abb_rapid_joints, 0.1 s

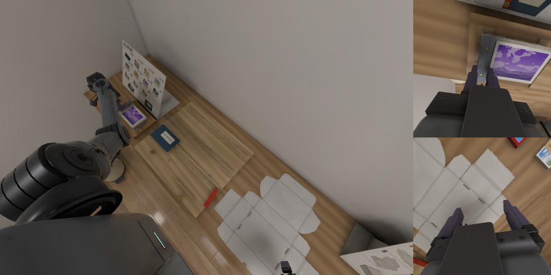R joints -42 3 13 136 -3 -78 31, 251 -356 131, 27 -20 -94, -56 -83 2, 94. L joints 12 33 68 55 20 -90 -90, 188 801 97, -1 0 -100, 4 -100 0, 23. Torso joints 577. Base. Head 47 66. Camera 201 43 867, 28 30 -91, 73 -68 0
T_ROB_R: MoveAbsJ [-42.2,2.7,12.8,136.1,-2.8,-77.9,30.8], vmax, fine, tool0;
T_ROB_R: g_MoveTo 94.0;
T_ROB_L: MoveAbsJ [11.7,33.0,68.3,54.8,20.1,-89.9,-89.9], vmax, fine, tool0;
T_ROB_L: g_MoveTo 23.0;
Set_torso [577.3];
Set_base [0.0,0.0,0.0];
Set_head [46.9,66.0];

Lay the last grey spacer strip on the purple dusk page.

T_ROB_R: MoveAbsJ [-42.2,2.6,12.8,136.1,-2.9,-77.9,30.8], vmax, fine, tool0;
T_ROB_L: MoveAbsJ [11.9,33.0,68.6,53.6,19.8,-88.8,-89.8], vmax, fine, tool0;
T_ROB_L: g_MoveTo 13.8;
Set_base [0.1,0.0,0.0];
